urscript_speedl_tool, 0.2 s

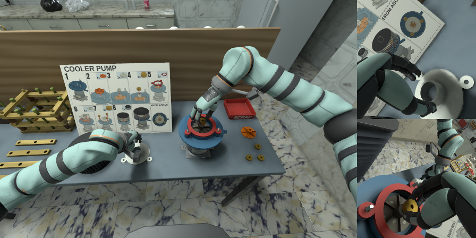R 83 369 314, 0 100 0, -91 0 -41, 16, tips 11 25 104, 19 53 105, 5 53 104. L -166 504 285, 0 100 0, -13 0 -99, 51, tips 13 -8 105, 20 -71 105, 5 -71 105. Base. Head -2 41. Camera 551, 0 76 65, 100 0 0

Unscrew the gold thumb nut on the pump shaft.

speedl(in_tool([0.000, -0.004, -0.002, 0.03, 0.02, -1.94]), a=5) # right
rq_move(252) # right
set_thumb([-0.003, 0.011, -0.002]) # right
set_index([0.003, -0.013, -0.005]) # right
set_middle([0.002, -0.008, -0.002]) # right
speedl(in_tool([0.000, 0.000, 0.000, 0.00, 0.00, 0.00]), a=5) # left
rq_move(95) # left
set_thumb([0.000, 0.000, 0.000]) # left
set_index([0.000, 0.000, 0.000]) # left
set_middle([0.000, 0.000, 0.000]) # left
set_base([0.000, 0.000, 0.00])
set_head([0.00, 0.00])
